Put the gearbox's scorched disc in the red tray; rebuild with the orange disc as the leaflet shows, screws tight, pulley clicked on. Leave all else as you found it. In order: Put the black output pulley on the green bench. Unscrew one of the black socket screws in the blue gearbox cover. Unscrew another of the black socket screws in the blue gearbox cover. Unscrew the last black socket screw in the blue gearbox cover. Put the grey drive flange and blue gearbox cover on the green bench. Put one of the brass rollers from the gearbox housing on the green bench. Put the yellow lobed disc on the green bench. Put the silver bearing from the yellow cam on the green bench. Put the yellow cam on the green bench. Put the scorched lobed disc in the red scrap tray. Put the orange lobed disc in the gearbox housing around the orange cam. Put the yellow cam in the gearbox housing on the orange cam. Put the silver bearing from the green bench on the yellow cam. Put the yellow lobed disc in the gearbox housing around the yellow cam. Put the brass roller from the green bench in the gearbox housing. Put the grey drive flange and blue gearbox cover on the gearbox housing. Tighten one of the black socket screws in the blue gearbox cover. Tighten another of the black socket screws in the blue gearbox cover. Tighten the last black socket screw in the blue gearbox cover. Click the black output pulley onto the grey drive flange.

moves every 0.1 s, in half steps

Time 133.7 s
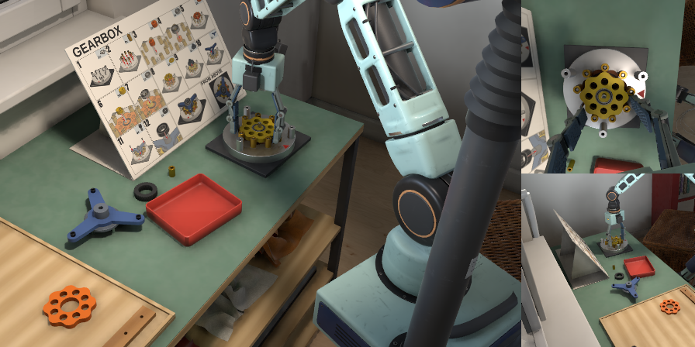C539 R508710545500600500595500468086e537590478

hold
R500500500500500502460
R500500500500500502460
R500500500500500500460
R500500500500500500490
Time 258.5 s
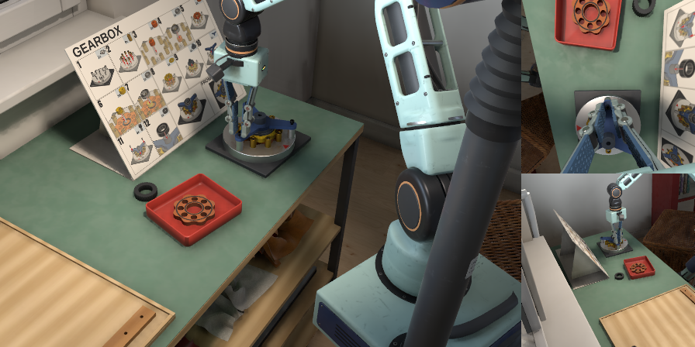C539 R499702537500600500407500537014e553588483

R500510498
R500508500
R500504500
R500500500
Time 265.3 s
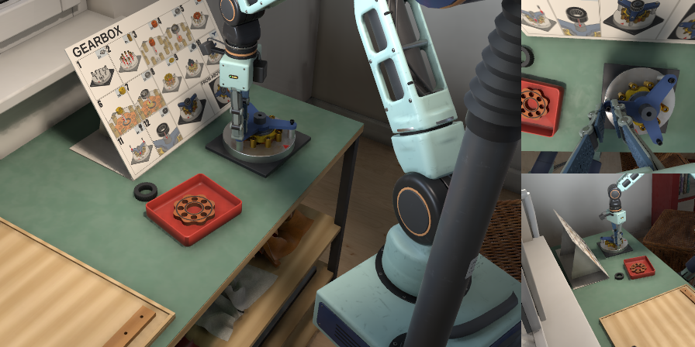C539 R499704537500600500527500596014e543586477

R500500500500384500500
R500500500500384500500
R500500500500386500500
R500500500500386500500
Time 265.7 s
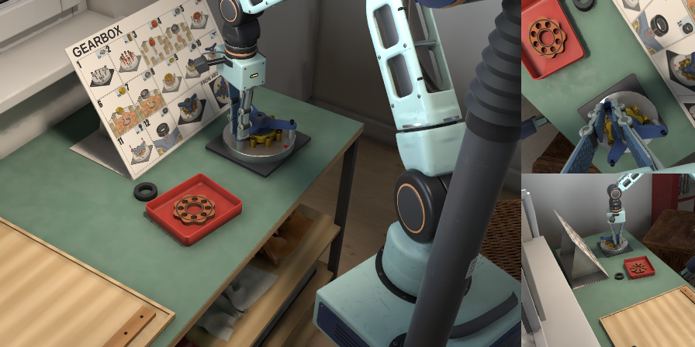C539 R499703537500600500443500582014e549587481

R502500500500386500500
R502500500500386500500
R500500498500388500500
R500502500500420500500
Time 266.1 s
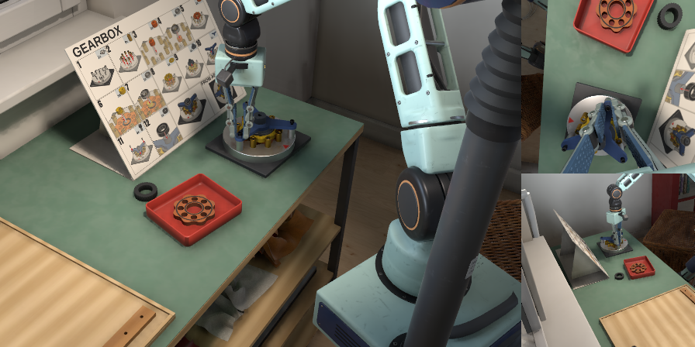C539 R499703537500600500400500503014e555589485

R500502500500466500485
hold
hold
hold
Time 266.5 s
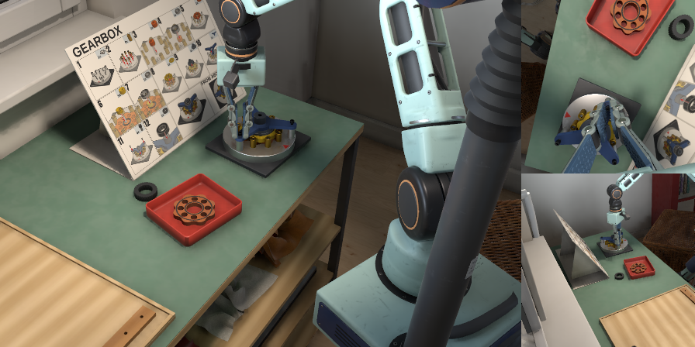C539 R500704537500600500400501495009e556589486

R498498500500502500500
R498498500500536502500
R498498500500582502500
R498498500500606500500
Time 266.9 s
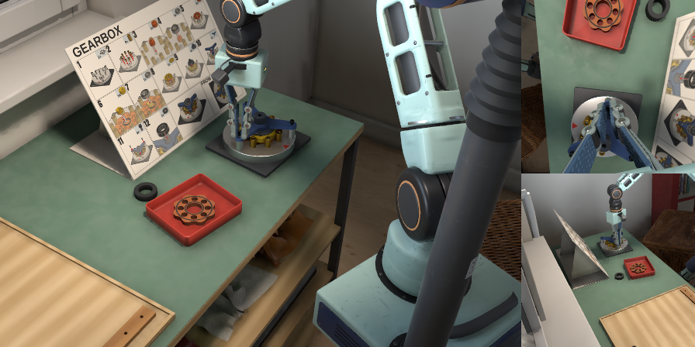C539 R500704537500600500407500535008e554588484

R498498500500614500500
R498498500500614500500
R498498500500616500500
R498498500500614500500
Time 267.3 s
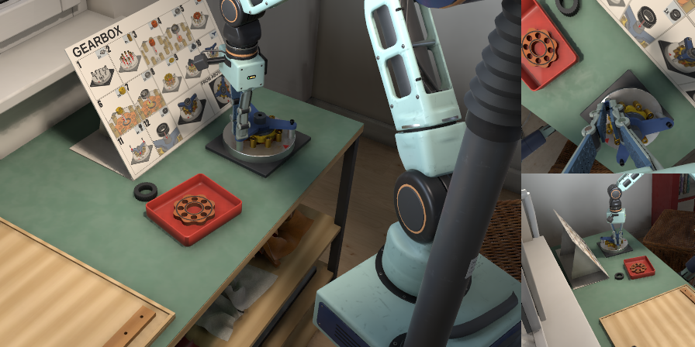C539 R500704537500600500467500594008e548587480

R498498500500614500500
R498498500500614500500
R498498500500614500500
R498498500498614500500
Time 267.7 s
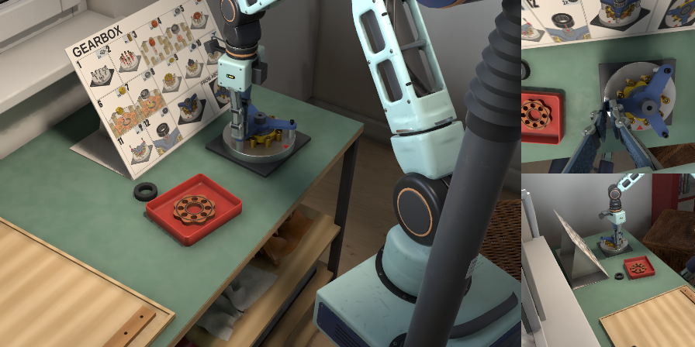C539 R500704537500600500551500586008e542586476

R498498500498614500500
R498498500500614500500
R498498498500614500500
R498498498500614500500
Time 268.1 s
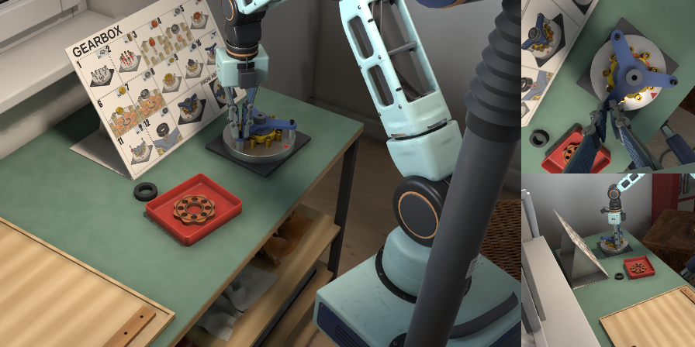C539 R500704537500600500599500517008e537586473

R498498498500614500500
R498498498500614500500
R496498498500614500500
R496498498500616500500
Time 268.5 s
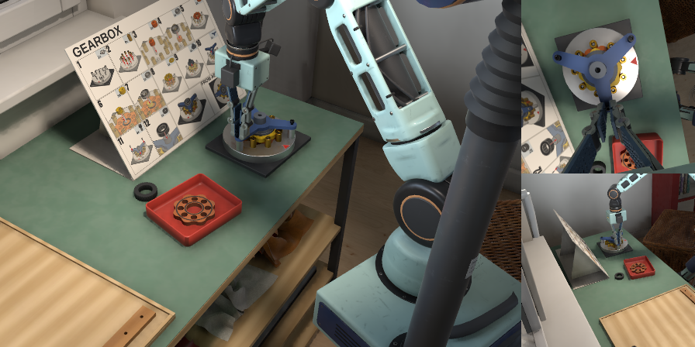C539 R500704537500600500576500435008e531587469

R496498500498614500500
R496498500498614500500
R496498500500616500500
R496498500502616500500
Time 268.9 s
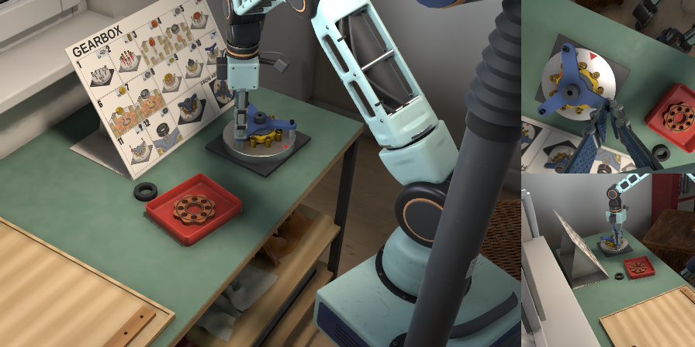C539 R500704537500600500499500400008e525589465

R496498500500612500500
R496498500500580500500
R496498500500534500500
hold
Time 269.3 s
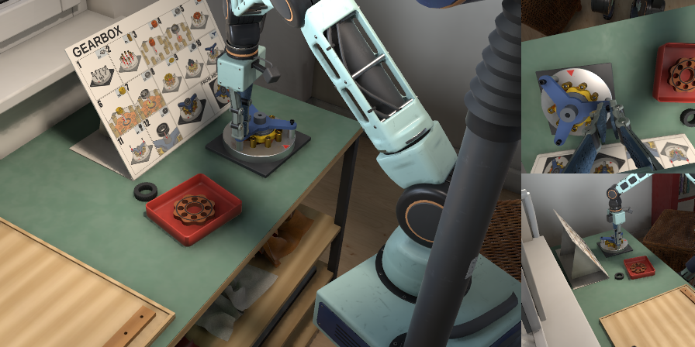C539 R500704537501600500453500412008e520591462

hold
R500500500500500500500
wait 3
R500500500500500500500
hold
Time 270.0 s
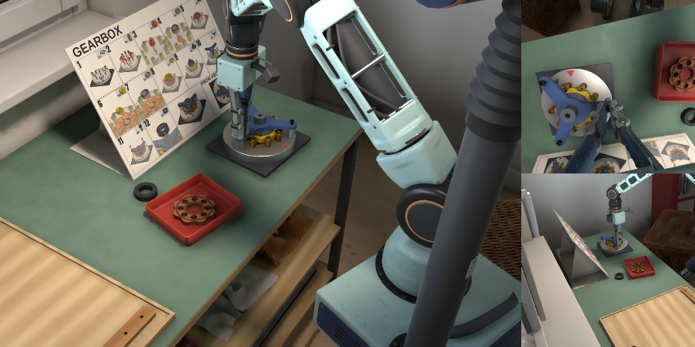C539 R500704537501600500452500412008e520591462

hold
hold
R500500500500500500515
R500500500500500500506
hold
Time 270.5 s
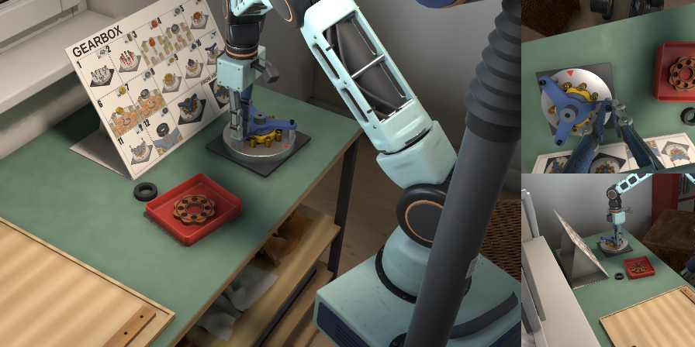C539 R500704537501600500452500412014e520591462

hold
R500500500500496500500
R500500500500458502500
R498500500500412502500
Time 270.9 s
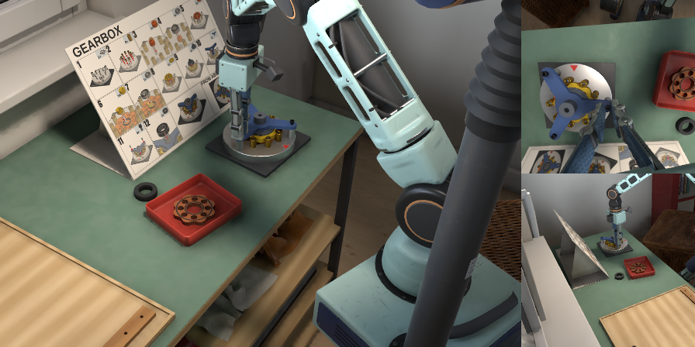C539 R500704537500600500473500404014e522590463

R498500500502390500500
R498500500502386500500
R500498500500386500500
R502498500500386500500
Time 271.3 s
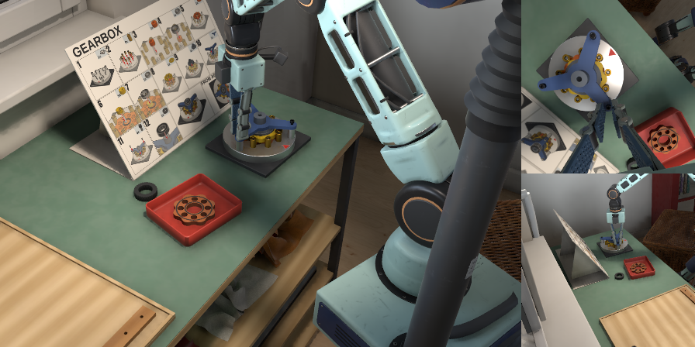C539 R500704537500600500556500417014e528588466

R500500500500384500500
R500500500500386500500
R500500500500384502500
R500500500500384502500
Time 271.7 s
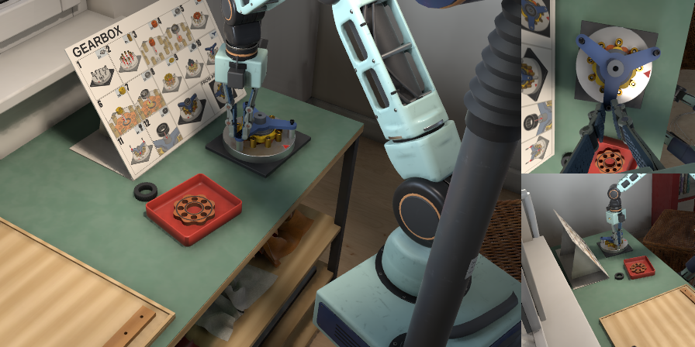C539 R499704537500600500598500479014e534586470

R500500500500386500500
R500498500500386500500
R500498500500384500500
R500500500500386500500
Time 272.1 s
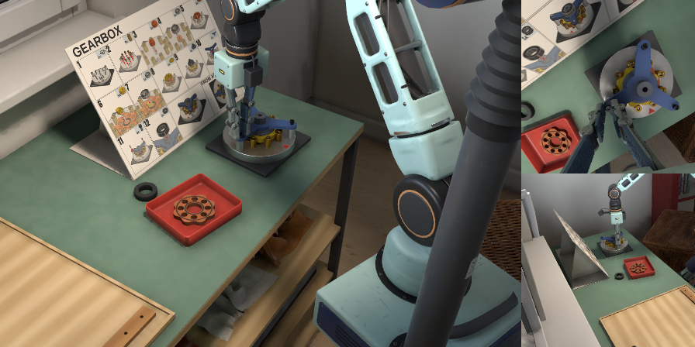C539 R499703537500600500571500570014e540586474

R500502500500384500500
R502500500500386500500
R500500500500386500500
R500500500500388500500
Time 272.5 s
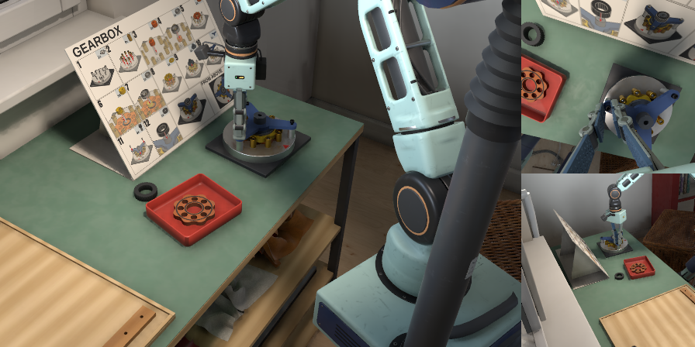C539 R499704537500600500492500600014e545586478

R500500500500388500500
R500500500500386502500
R500502500500384502500
R502502500500386500500
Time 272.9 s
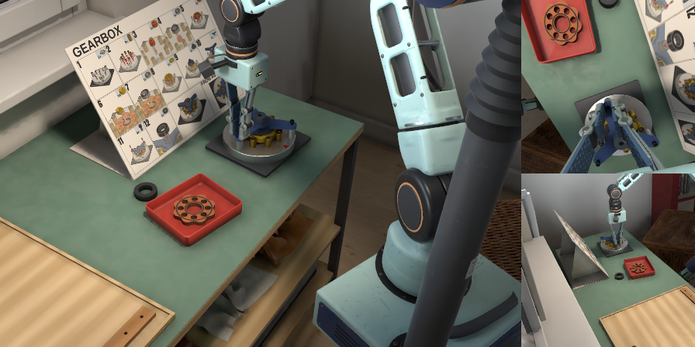C539 R499704537500600500419500558014e551588482

R500500498500386500500
R500498500500388500500
R500500500500426500500
R500500500500470500485
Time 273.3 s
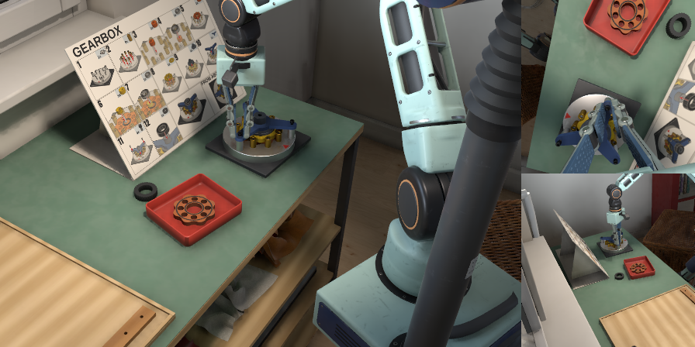C539 R499703537500600500400500496014e556589486

hold
hold
hold
R498500500500504500500
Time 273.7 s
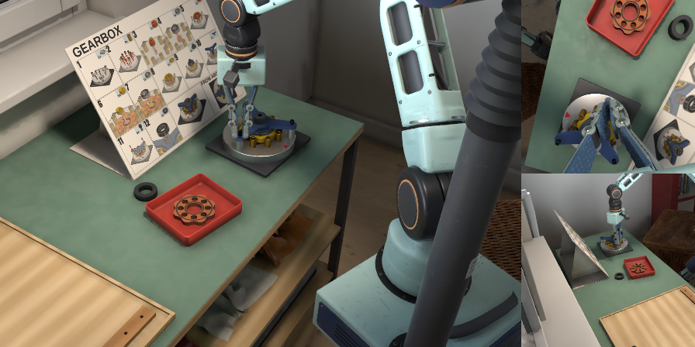C539 R500703537500600500400500495008e556590486

R498500500500540500500
R500500500500586500500
R500500500500608500500
R498500500500612500500
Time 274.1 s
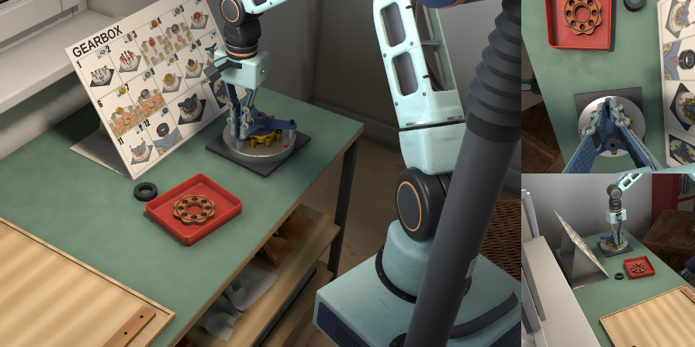C539 R500704537500600500417500556008e553588484

R498500500500616500500
R498500500500616500500
R498500500500614500500
R498500500500616500500
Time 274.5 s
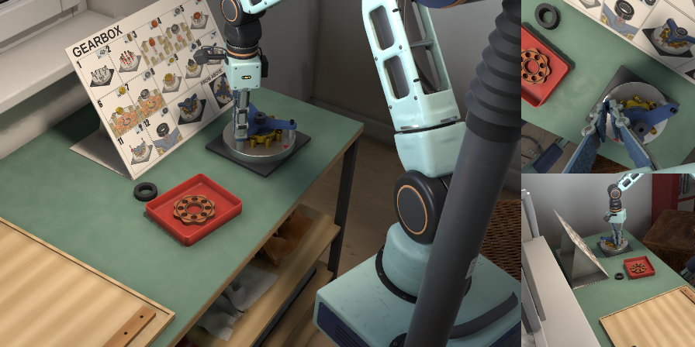C539 R500704537500600500490500599008e547586479

R498500500500614500500
R498500500500614500500
R498500500500614500500
R498500500498614500500
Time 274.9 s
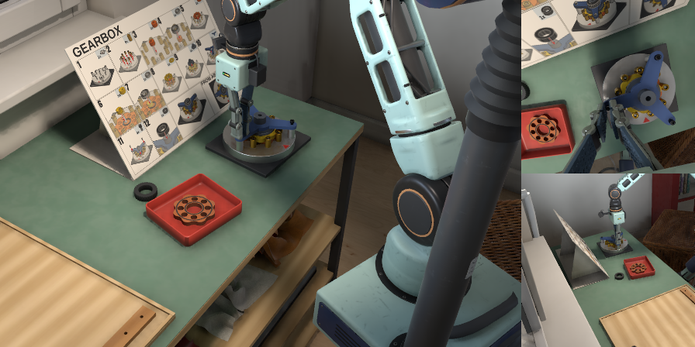C539 R500704537500600500570500571008e541586475

R498500500498614500500
R498500500500614500500
R498500500500614500500
R498500500500614500500
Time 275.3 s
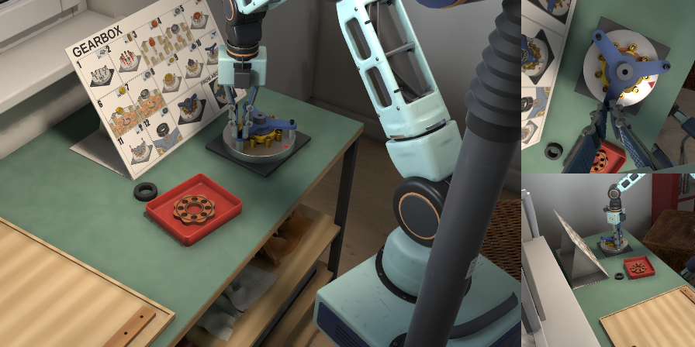C539 R500704537500600500600500492008e536586471

R498500500500614500500
R498500500500614500500
R498500500498614500500
R496500500498616500500
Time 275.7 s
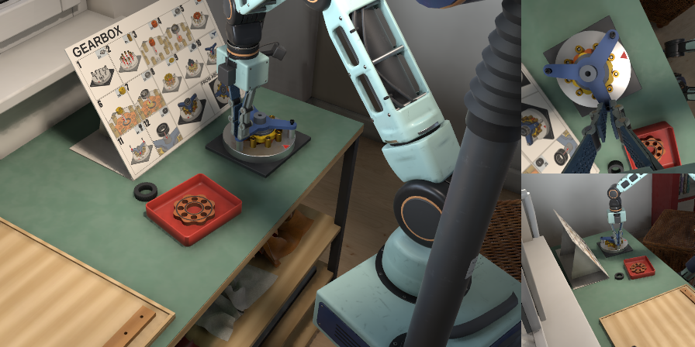C539 R500704537500600500558500419008e530587468

R496500500500616498500
R496500500500614498500
R496500500500614500500
R496500500500610500500
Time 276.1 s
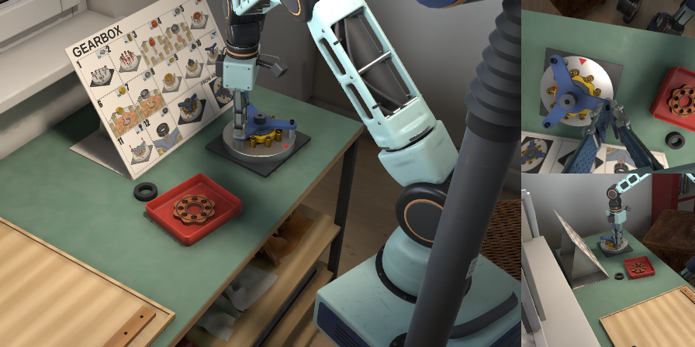C539 R500704537500600500475500403008e523589464

R496500500500576500500
R496500500500530500500
hold
hold
R500500500500500500500
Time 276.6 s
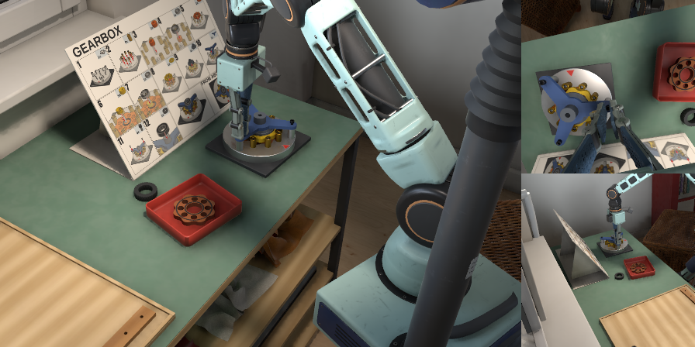C539 R500704537501600500453500412008e520591462

hold
hold
hold
R500500500500500500500
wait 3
R500500500500500500514
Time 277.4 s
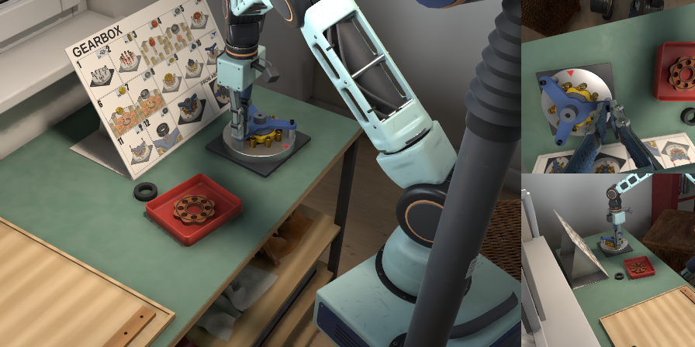C539 R500704537501600500452500412008e520591462

R500500500500500500506
hold
hold
R500500500500494500500
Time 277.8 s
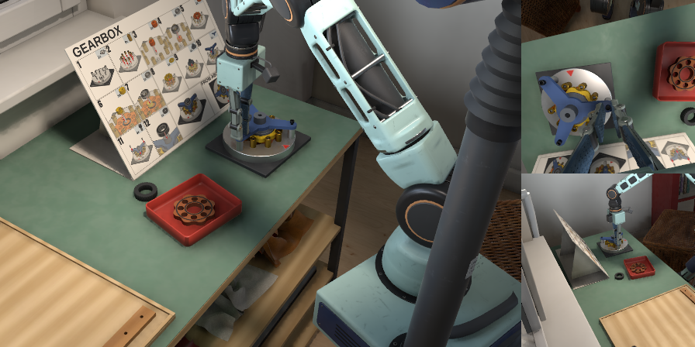C539 R500704537501600500452500412014e520591462

R500500500500454502500
R498500500502408502500
R498500500502388502500
R498500500500386500500
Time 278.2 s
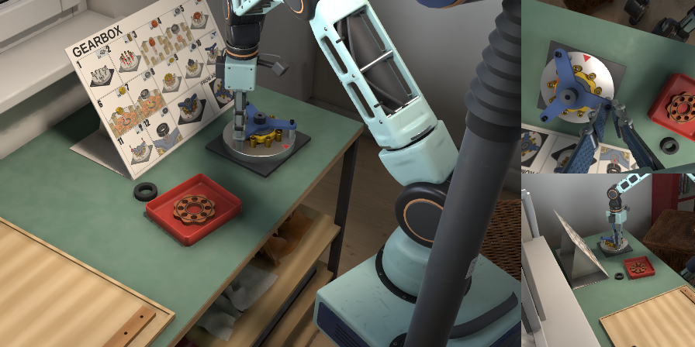C539 R499704537500600500507500400014e525588465

R500500500500384500500
R500498500500386500500
R500498500500386500500
R500500500500386500500
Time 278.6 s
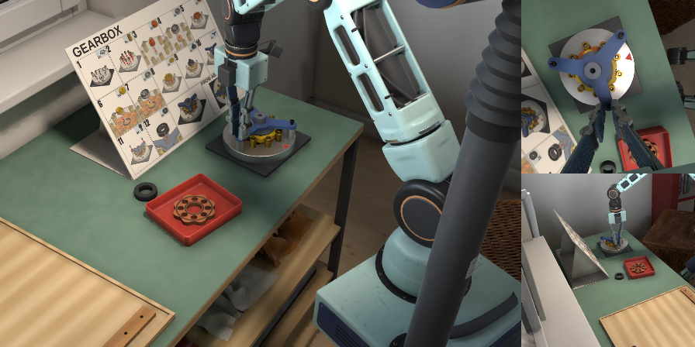C539 R499704537500600500581500442014e531587469

R502500500500386500500
R500500500500386502500
R500500500500386502500
R500500500500386500500
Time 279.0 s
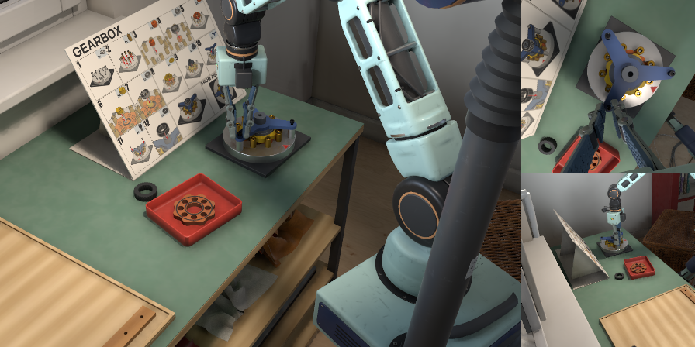C539 R499704537500600500599500514014e537586473

R500500500500386500500
R500500500500386500500
R502500500500384500500
R500500498500386500500
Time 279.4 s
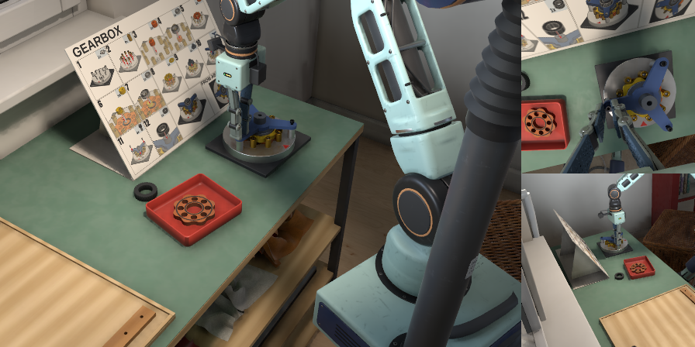C539 R499704537500600500553500585014e543586476

R500500498500386500500
R500500500500386500500
R500500502500386502500
R500500500500384502500
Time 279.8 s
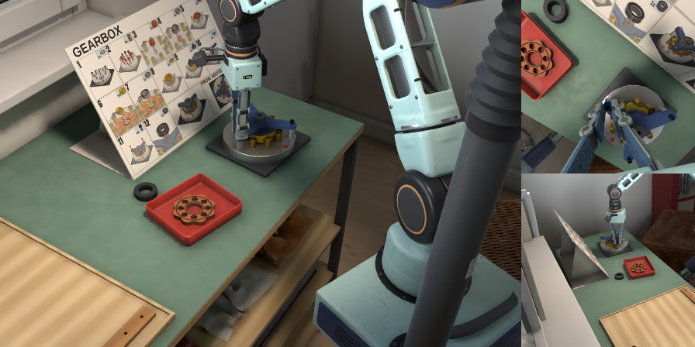C539 R499703537500600500459500591014e548587480

R502500500500384500500
R500500500500386500500
R500500500500388500500
R500500500500392500500
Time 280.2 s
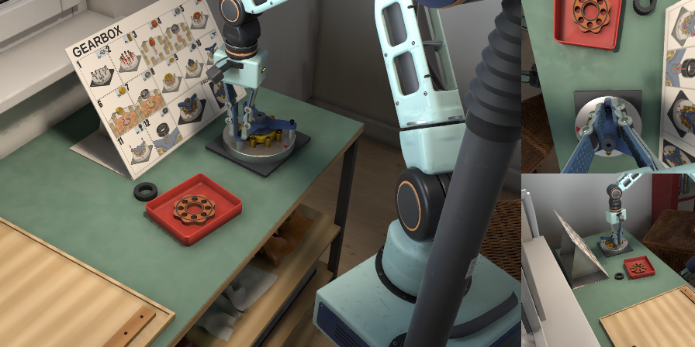C539 R499703537500600500407500537014e554589485

R500502500500428500500
R500500500500472500485
R500500498
hold
